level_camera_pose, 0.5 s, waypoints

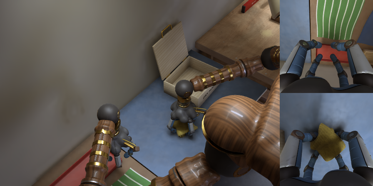R 117 1453 1070, 0 100 0, -88 0 -47, 72, tips 0 -47 179, 44 0 179, 0 44 179, -43 0 179. L -180 1272 796, 0 100 0, 18 0 -98, 48, tips 0 34 179, 34 0 179, 0 -34 179, -33 0 179. Base. Camera 1471, -5 74 67, 100 7 0
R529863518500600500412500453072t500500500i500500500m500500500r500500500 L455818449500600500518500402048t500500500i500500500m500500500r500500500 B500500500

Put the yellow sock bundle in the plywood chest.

R529864518500600500412500453045t500515496i482500495m500483495r516500495 Li499500500m500501500
